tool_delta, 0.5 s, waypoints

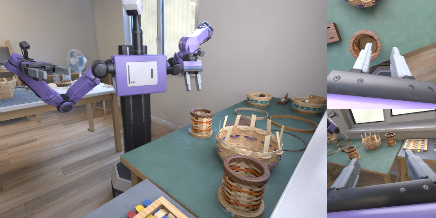R -417 81 694, 93 13 -34, -35 0 -94, 94. L 139 164 807, 10 91 -41, -97 0 -24, 40. Base. Camera 400, 0 31 95, 100 0 0

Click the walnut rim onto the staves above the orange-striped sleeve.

done
